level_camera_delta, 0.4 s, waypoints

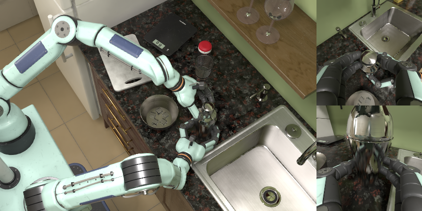R 197 1465 736, 46 26 85, 88 0 -48, 66, tips 0 -48 176, 15 42 178, -15 39 178. L 193 1321 745, 63 77 -7, -12 0 -99, 37, tips 0 31 176, 15 -29 178, -15 -29 178. Camera 1533, 1 87 50, 100 -1 0

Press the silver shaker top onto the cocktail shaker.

R500500500500500500485t500510499i500491499m500491498 L500500500500500500485t500476492i500519495m500520494
